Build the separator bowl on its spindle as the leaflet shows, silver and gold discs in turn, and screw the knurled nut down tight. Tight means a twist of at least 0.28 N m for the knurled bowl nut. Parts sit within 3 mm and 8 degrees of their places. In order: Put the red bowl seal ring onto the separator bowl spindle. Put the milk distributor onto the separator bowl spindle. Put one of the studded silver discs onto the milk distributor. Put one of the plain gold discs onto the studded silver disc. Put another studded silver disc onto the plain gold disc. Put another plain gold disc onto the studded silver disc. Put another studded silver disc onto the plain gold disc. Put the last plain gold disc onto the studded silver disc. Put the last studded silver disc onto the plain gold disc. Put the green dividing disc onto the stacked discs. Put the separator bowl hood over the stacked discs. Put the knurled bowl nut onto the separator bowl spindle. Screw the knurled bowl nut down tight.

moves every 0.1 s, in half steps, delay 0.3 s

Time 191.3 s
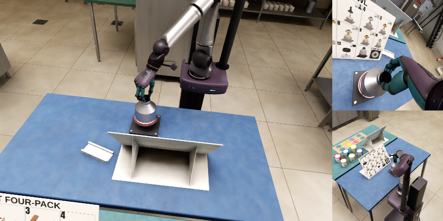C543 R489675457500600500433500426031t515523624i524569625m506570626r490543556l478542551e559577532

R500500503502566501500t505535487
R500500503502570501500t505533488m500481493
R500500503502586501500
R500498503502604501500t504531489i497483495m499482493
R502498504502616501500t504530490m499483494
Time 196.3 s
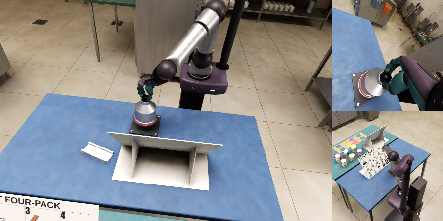C543 R488675457500600500438500578031t512525624i523570625m505571625r490540559l479540553e559585499

R504498505501532498500t512531489i497486496m499484494r500501499
Rt513529490i496487496r499502499
Rt515528491i496488497m499485495
Rt515527491m500486495
Rt516527491
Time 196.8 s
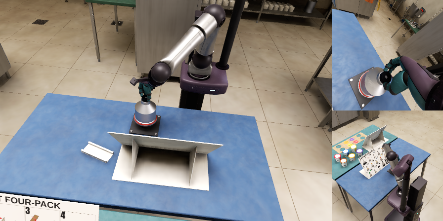C543 R488675457500600500458500591029t508525623i526568625m507571625r490542556l478542551e558588494

hold
Rt508514497i497493498m499493498
Rt499500500i500499500m499500500
Rt499498500i500502500m500502500
R502498504t500497500i500504500m500504500
Rt502489500i499510500m500510500r500499502l500499501
Rt504488500i498511500r501497503l501498505
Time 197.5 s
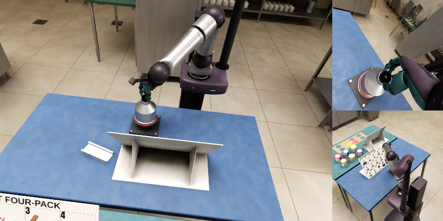C543 R488675457500600500461500592032t509524624i526570625m506571625r489543556l478542551e557589493

Rt505493500i498506500m500504500r500499505l500499503
Rt504499500r500499503l501498503
R500484503i499499500r500501504l501498503
R500458503r500501504
R507428510r500501503
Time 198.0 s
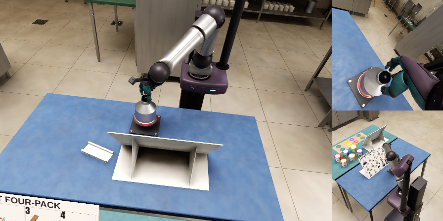C543 R489675458500600500463500593054t512512624i525581625m506581625r490541559l478540555e557589493

R520408523r500500502l500500501
R538406542l500500501
R555412560r500499501
R560424566r500499501l500501501
R555436563
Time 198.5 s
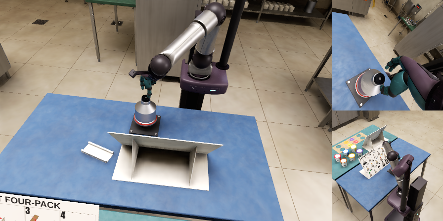C543 R490665459500600500463500593053t514513624i524581625m506581625r490542564l479538558e559586497

R542454547
R522474527
R509490512
hold
hold
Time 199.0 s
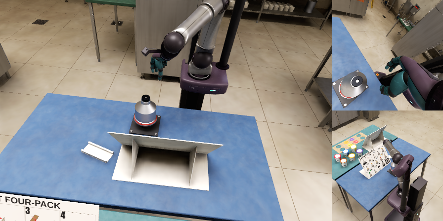C543 R501649471499600500463500593053t514513624i524581625m506581625r490541566l478539559e564579517

hold
hold
hold
hold
hold
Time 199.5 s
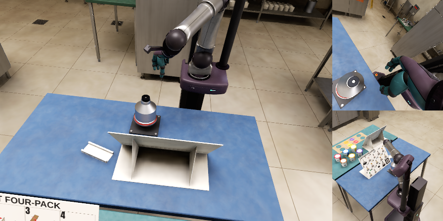C543 R502647472500600500463500593053t514513624i524581625m506581625r490541566l478539559e564578519

hold
hold
hold
hold
hold
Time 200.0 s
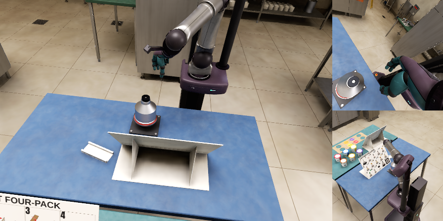C543 R502647472500600500463500593053t514513624i524581625m506581625r490541566l478539559e564578519

done
